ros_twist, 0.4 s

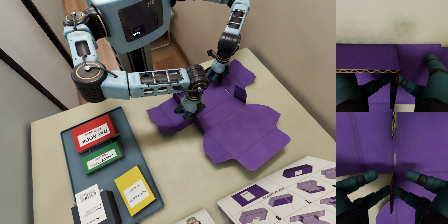R 493 -47 66, 1 1 -100, 6 100 1, 39, tips 19 -28 112, 19 27 112, -19 6 120, -19 -7 121. L 404 204 14, 0 0 -100, 5 100 0, 112, tips 19 68 131, 19 -67 131, -19 -6 121, -19 7 121. Base. Camera 716 -313 706, -40 26 -88, 60 80 -3

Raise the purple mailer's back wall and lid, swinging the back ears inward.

right_twist: {linear: {x: -0.079, y: 0.010, z: -0.031}, angular: {x: 0.00, y: 0.00, z: 0.00}}
right_gripper: {position: 0.039}
right_thumb: {thumb_x: 0.000, thumb_y: 0.000, thumb_z: 0.000}
right_index: {index_x: 0.000, index_y: 0.000, index_z: 0.000}
right_middle: {middle_x: 0.000, middle_y: 0.000, middle_z: 0.000}
right_ring: {ring_x: 0.000, ring_y: 0.000, ring_z: 0.000}
left_twist: {linear: {x: -0.001, y: 0.000, z: 0.000}, angular: {x: 0.00, y: 0.00, z: 0.00}}
left_gripper: {position: 0.104}
left_thumb: {thumb_x: 0.000, thumb_y: 0.000, thumb_z: 0.000}
left_index: {index_x: 0.000, index_y: 0.000, index_z: 0.000}
left_middle: {middle_x: 0.000, middle_y: 0.000, middle_z: 0.000}
left_ring: {ring_x: 0.000, ring_y: 0.000, ring_z: 0.000}
cmd_vel: {linear: {x: 0.000, y: 0.000}, angular: {z: 0.000}}
